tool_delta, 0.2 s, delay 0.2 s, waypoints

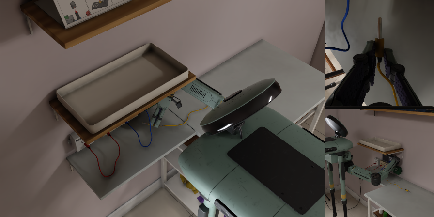R -45 1353 1234, -39 83 -40, 4 45 89, 13. Base. Camera 1412, 0 71 70, 100 0 0

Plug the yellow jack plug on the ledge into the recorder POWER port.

R519477504507513552488 B500500500
